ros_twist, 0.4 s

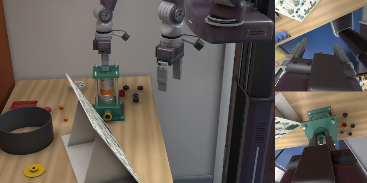R 472 -51 217, 0 0 -100, -2 -100 0, 30. L 266 335 318, 0 0 -100, -57 -82 0, 94. Base. Camera 458 1505 855, -7 -90 -44, -100 8 -1

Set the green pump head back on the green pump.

right_twist: {linear: {x: 0.000, y: 0.000, z: -0.007}, angular: {x: 0.00, y: 0.00, z: 0.00}}
right_gripper: {position: 0.045}
left_twist: {linear: {x: 0.000, y: 0.000, z: 0.000}, angular: {x: 0.00, y: 0.00, z: 0.00}}
left_gripper: {position: 0.094}
cmd_vel: {linear: {x: 0.000, y: 0.000}, angular: {z: 0.000}}
